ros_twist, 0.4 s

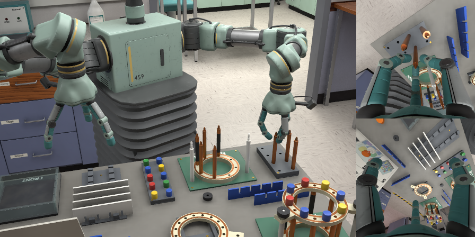R 443 -362 272, 0 0 -100, 0 100 0, 142, tips 0 -82 147, 71 41 147, -71 41 147. L 531 193 117, 0 0 -100, 95 -32 0, 21, tips 0 19 146, 16 -9 147, -16 -9 146. Base. Camera 1258 -588 730, -76 46 -47, 53 85 -3

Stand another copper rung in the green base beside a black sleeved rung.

right_twist: {linear: {x: 0.000, y: 0.000, z: 0.000}, angular: {x: 0.00, y: 0.00, z: 0.00}}
right_gripper: {position: 0.142}
right_thumb: {thumb_x: 0.000, thumb_y: 0.000, thumb_z: 0.000}
right_index: {index_x: 0.000, index_y: 0.000, index_z: 0.000}
right_middle: {middle_x: 0.000, middle_y: 0.000, middle_z: 0.000}
left_twist: {linear: {x: 0.000, y: 0.000, z: 0.000}, angular: {x: 0.00, y: 0.00, z: 0.07}}
left_gripper: {position: 0.012}
left_thumb: {thumb_x: 0.000, thumb_y: -0.012, thumb_z: -0.001}
left_index: {index_x: -0.009, index_y: 0.005, index_z: 0.000}
left_middle: {middle_x: 0.011, middle_y: 0.006, middle_z: 0.000}
cmd_vel: {linear: {x: 0.000, y: 0.000}, angular: {z: 0.000}}
